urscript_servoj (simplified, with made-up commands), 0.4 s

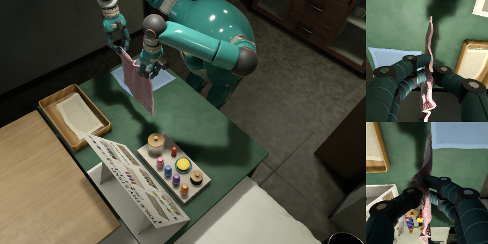R joints 154 61 -92 88 -51 91 61, 491 -74 311, 0 18 -98, -100 1 0, 0, tips 0 -7 146, 12 3 147, -12 4 148. L joints 151 65 -89 89 -53 94 57, 494 110 312, 0 -18 -98, 100 -2 1, 0, tips 0 8 145, 12 -3 146, -12 -3 147. Torso joints 355. Base. Camera 942 719 1057, -43 -40 -81, -73 68 5
right: servoj([2.6812, 1.0592, -1.6001, 1.5348, -0.8818, 1.5856, 1.0648])
right: rq_move(255)
right: set_thumb([0.000, -0.007, 0.146])
right: set_index([0.012, 0.003, 0.147])
right: set_middle([-0.012, 0.004, 0.148])
left: servoj([2.6339, 1.1382, -1.5457, 1.5529, -0.9183, 1.6446, 1.0029])
left: rq_move(255)
left: set_thumb([0.000, 0.008, 0.145])
left: set_index([0.012, -0.003, 0.146])
left: set_middle([-0.012, -0.003, 0.147])
set_torso([0.355])
set_base([0.000, 0.000, 0.0000])

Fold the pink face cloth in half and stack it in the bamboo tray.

right: servoj([2.6833, 1.0667, -1.6032, 1.5229, -0.9054, 1.5877, 1.0520])
right: set_thumb([0.000, 0.016, 0.134])
right: set_index([0.012, -0.015, 0.138])
right: set_middle([-0.012, -0.015, 0.138])
left: servoj([2.6378, 1.1100, -1.5461, 1.5265, -0.9426, 1.6372, 0.9995])
left: set_thumb([0.000, -0.014, 0.133])
left: set_index([0.012, 0.013, 0.138])
left: set_middle([-0.012, 0.015, 0.137])
